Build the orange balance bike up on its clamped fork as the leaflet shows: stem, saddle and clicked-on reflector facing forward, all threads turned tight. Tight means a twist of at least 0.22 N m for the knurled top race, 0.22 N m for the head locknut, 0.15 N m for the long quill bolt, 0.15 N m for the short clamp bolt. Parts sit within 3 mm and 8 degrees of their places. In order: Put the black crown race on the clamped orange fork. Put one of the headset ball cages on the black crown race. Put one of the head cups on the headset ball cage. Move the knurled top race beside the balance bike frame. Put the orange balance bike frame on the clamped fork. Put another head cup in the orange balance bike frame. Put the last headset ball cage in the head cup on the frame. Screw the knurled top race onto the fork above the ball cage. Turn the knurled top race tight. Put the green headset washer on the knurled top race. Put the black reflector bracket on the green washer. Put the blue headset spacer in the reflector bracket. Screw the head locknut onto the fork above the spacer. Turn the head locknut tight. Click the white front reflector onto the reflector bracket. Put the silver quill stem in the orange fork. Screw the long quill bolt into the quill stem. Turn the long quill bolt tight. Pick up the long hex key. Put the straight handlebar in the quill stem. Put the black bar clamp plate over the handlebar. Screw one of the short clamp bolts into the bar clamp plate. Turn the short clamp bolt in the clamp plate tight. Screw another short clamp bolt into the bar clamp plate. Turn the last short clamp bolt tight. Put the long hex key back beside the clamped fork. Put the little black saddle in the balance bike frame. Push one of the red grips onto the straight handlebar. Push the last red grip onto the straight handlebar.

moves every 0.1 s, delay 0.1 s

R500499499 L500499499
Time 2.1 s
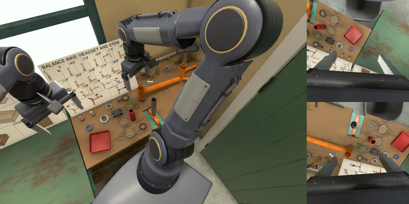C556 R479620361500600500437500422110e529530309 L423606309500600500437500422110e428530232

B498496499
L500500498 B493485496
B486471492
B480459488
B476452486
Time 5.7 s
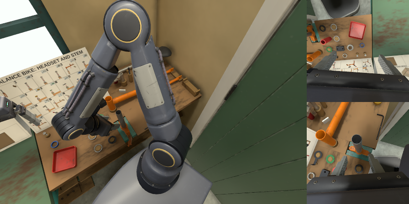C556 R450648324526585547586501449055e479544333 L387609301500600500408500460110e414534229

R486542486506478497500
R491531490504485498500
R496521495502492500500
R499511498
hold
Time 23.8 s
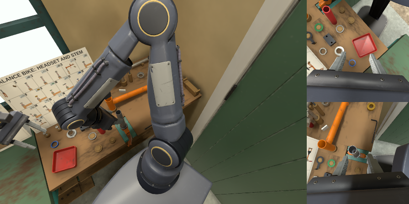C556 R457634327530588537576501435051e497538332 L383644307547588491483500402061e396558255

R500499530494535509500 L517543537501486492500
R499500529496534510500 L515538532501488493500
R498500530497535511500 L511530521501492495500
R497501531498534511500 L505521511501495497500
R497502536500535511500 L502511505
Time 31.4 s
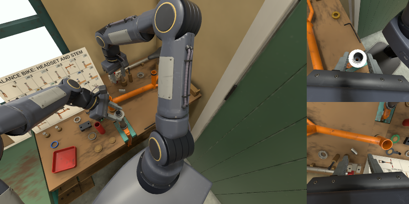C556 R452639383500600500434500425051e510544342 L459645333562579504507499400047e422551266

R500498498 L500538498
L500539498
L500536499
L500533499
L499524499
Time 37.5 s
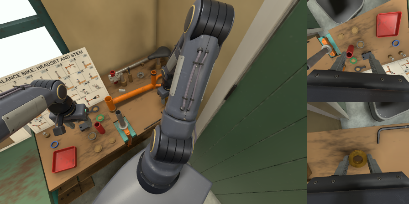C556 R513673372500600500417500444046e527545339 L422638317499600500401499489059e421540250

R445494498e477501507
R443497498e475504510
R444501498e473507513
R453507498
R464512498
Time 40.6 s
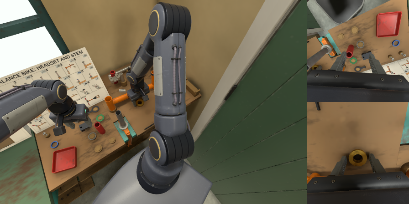C556 R476677371500600500417500444058e506550349 L422639317500600500401500489059e421539250

R519479479494523497462
R521485475492530497500
R520490476491533498500
R518492478491534499500
R515493479490535500500
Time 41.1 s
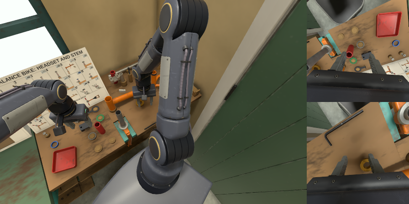C556 R486668361501599486401499490047e513543340 L422639317500600500401500489059e421540250

R514493480490535501500
R514493480490535502500
R513494480491534504500
R514495480492534505500
R517500478492534505500
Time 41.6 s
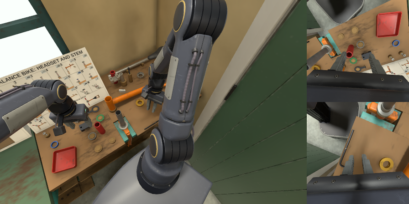C556 R493665350483595474415499553020e520540335 L422639317500600500401500489059e421540250

R519505477493531506500
R515510482495522504500
R509511489498512502500
R503507494499505501500
R501502498
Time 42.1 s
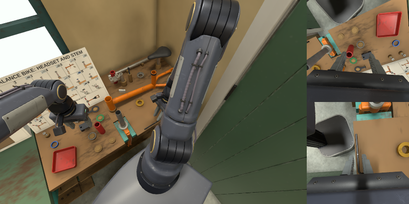C556 R500669342465591476444500583020e527541334 L422639317500600500401500489059e421540250

hold
hold
R500506499
R500513499
R500517499
R500517499
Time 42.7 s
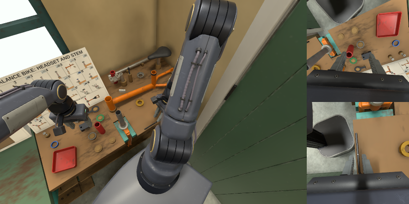C556 R500672342465591476444500583020e527543338 L422639318500600500401500489059e421540250

R501514498
R501511498
R500506499
R500502499
hold
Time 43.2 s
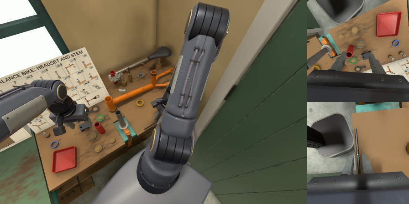C556 R500679342465591476444500583020e529549344 L422639317500600500401500489059e421540250

R500499498500500500480
Re504500499
R500499499
hold
hold
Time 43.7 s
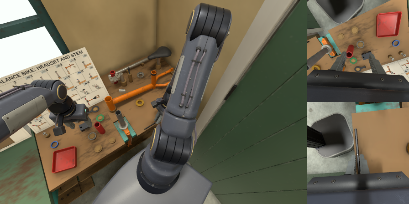C556 R500680342465591476444500583006e530549344 L422639317500600500401500489059e421540250

hold
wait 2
R500494500501503500500
R499490501501506500500
R498492502500511500500
R498497504500515500500
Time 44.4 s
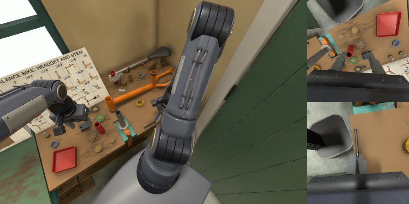C556 R500678342464591478448500585006e530547342 L422639317500600500401500489059e421540250

R498499505500517500500
R498500504500516500500
R499502503500514500500
R499503502500511501500
R499502500
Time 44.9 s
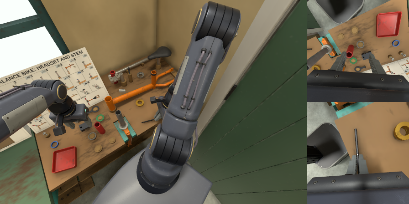C556 R499678345459591490476501597006e533547341 L422639317500600500401500489059e421540250

R500500499501501500500
hold
R500499499
hold
R500500499
R500502499
R500503499
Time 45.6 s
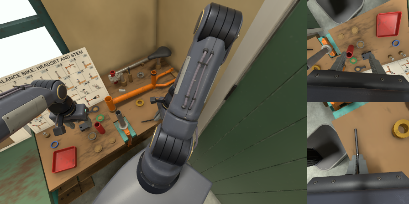C556 R499678345459591491479500598006e534548341 L422639317500600500401500489059e421540250

R500502499
hold
R500500499
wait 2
R500500499500501500512
hold
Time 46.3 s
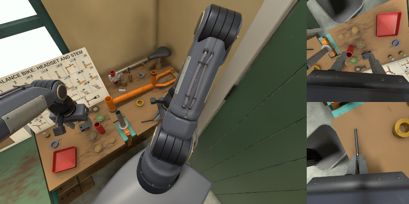C556 R499680345459591491479500598006e535549342 L422639317500600500401500489059e421540250

R500500499500500500500
hold
hold
hold
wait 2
R500487499 L508493500500495500500
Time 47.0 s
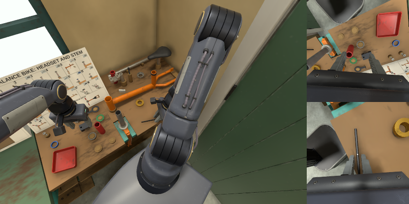C556 R498680345459591491479500598018e535550342 L422639317500600500401500489059e421540250

R500476500500497500500 L516486501500488500500
R497475506501485498500 L523478501500479500500
R494480513502473497500 L527474501500471500500
R492485517502466496500 L528473502500467500500
R493488519503462496524 L527474502500466500500
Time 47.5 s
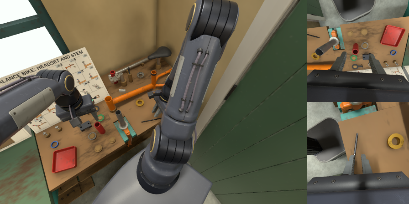C556 R497671349463592484459499591018e527542336 L431630319500600500408500461059e428537248

R494490517504461497500 L527481501501468499500
R496492516504461497500 L527490501501473499500
R496494514504462498500 L521499501500482500500
R496494514505461499500 L516503501500489500500
R497495513505462499500 L508503500500495500500
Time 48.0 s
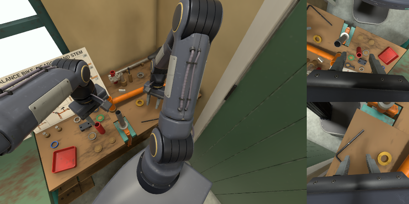C556 R494666359488595472406498535042e520542339 L445623320500600500441500419059e438534247

R497495512505462500500
R496495513505462500500 L500500498
R496495514505461501500 L500500498500500500500
R496495513505462501500e500502502
R496495514505462502500
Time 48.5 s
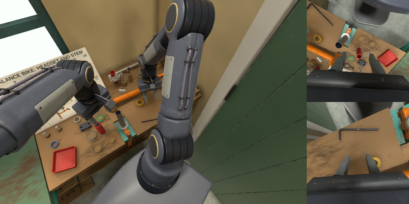C556 R492663366505597477404498471042e516543340 L446624320500600500443500418059e440535248

R495494514504462503500
R494494514503462503500
R494495514503462503500
R494495514503462504500
R494495515503461505500
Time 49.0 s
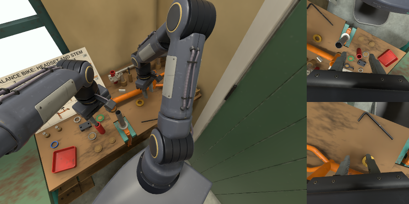C556 R489661375511599491453498412042e517544341 L446624320500600500443500418059e440535248

R493496516503461505500
R491499518502461505500
R490501519501462505500
R489503522500462505500
R489505522499463504500
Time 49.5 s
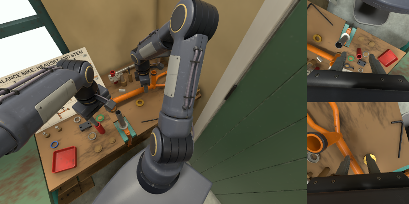C556 R485660385504600500523499403042e520546343 L446624320500600500443500418059e440535248

R491509516499473503500
R495510509500485502500
R498506503500493501500
hold
hold
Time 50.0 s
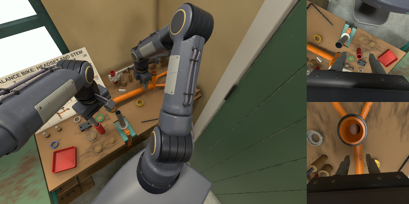C556 R481665392500600499556499417042e521552350 L446624320500600500443500418059e440534248

R500499499501500500500
hold
hold
R500506499
R501513499
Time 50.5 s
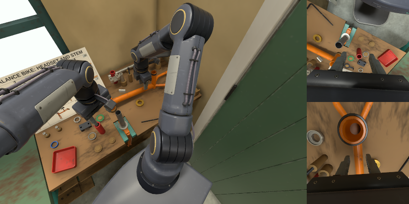C556 R481665392500600500556500417042e521552350 L446624320500600500443500418059e440534248

R501516499
R500516498
R500514498
R500511499
R500506499
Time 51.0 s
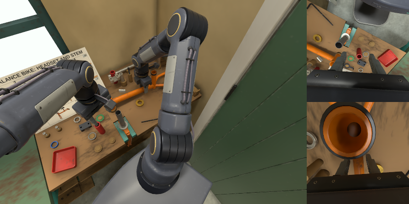C556 R481673392500600500556500417042e519556354 L446624320500600500443500418059e440534248

R500501499
hold
R501499499500500500474
hold
R500499499
hold
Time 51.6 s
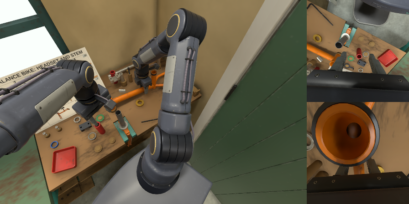C556 R482675392500600500556500417042e519557354 L446624320500600500443500418059e440534248

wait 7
R500499500
hold
hold
R500488500 L496494494502502503500
R500478499e508490491 L490490489505505507500
R501467496 L484490483510508512500
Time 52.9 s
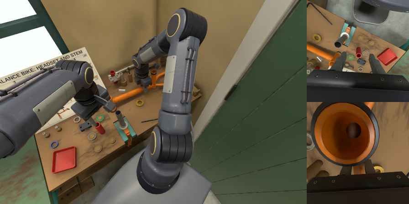C556 R482673392500600500556500417028e519557353 L445622318497600502441500419059e440534246

R504461493 L479494480514511516500
R508459487 L479499481515512517500
R512458482 L481503483514511515500
R514459478 L487505487509507510500
R515459477 L492505490505504506500
